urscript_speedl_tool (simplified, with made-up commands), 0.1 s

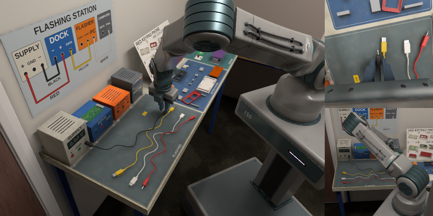R 41 634 755, 10 98 15, 84 0 -54, 16. Base. Camera 666, 3 64 77, 100 -5 0

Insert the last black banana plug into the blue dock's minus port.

speedl(in_tool([0.000, -0.004, 0.018, -0.03, 0.01, 0.04]), a=5)
rq_move(217)
set_base([0.000, 0.000, 0.00])
